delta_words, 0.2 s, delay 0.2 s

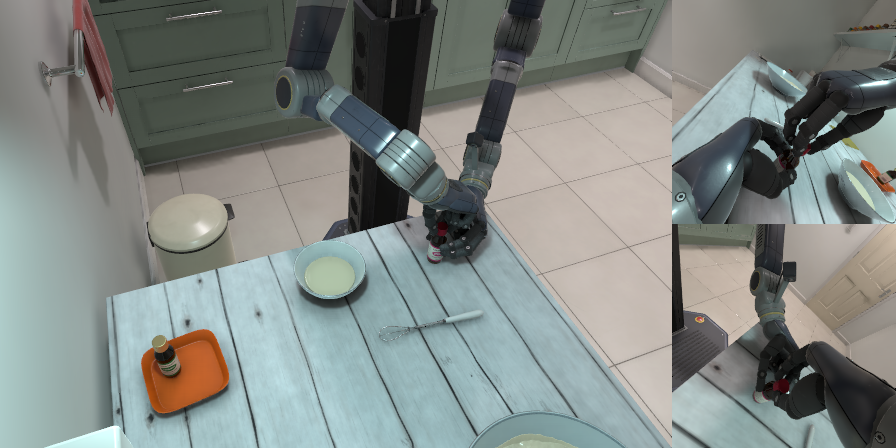R 197 696 663, -1 100 -1, 89 1 45, 13, tips 15 32 124, 24 60 125, 6 62 125, -10 41 57, -22 41 52. L 200 740 665, -81 30 -51, -53 1 85, 22, tips 15 -29 124, 23 -66 125, 7 -67 124, -11 -43 56, -22 -41 51. Camera 786, 0 72 69, 100 0 0

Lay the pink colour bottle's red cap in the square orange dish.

R right 1 up 2 near 2 tipaway 1 ccw 44 close 13t498508497i499495498m500497499r500502499l500501499 L left 1 down 4 away 1 tipaway 0 close 15t502460480i498523490m498520492r500500500l501501501
